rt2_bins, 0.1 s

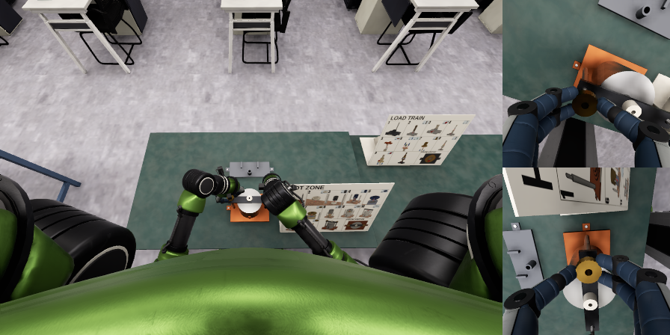R 303 -72 217, 0 0 -100, -100 -3 0, 21, tips 0 -18 145, 12 19 147, -12 19 146. L 300 83 216, 0 0 -100, 29 -96 0, 21, tips 0 20 145, 12 -18 147, -12 -19 146. Base. Head 0 66. Camera 90 0 968, 41 0 -91, 0 -100 0

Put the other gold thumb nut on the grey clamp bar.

0 128 128 126 128 129 128 243 128 128 128 128 128 128 128 128 128 128 128 126 128 128 128 243 128 128 128 128 128 128 128 128 128 128 128 128 128 128
